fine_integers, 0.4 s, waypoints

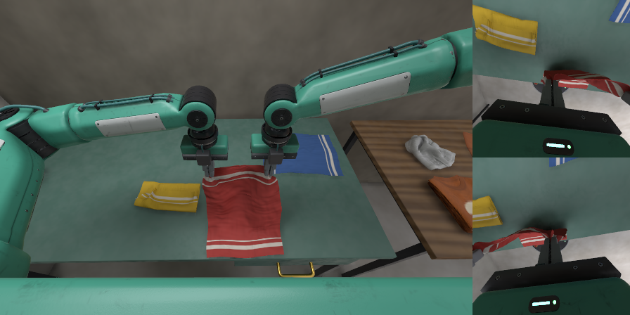R 448 -94 1064, -6 0 -100, 1 -100 0, 2. L 446 76 1061, -7 0 -100, -1 -100 0, 2. Base. Head 0 50. Camera 130 0 1504, 64 0 -77, 0 -100 0
44813,-9395,106377,31358,120,-997,212,44637,7595,106082,31384,-157,-1066,212,0,0,0,-13,8728

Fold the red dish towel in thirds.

48699,-9403,103074,31368,144,-59,77,48509,7540,102801,31399,-119,-117,0,2,10,-5,-12,8745
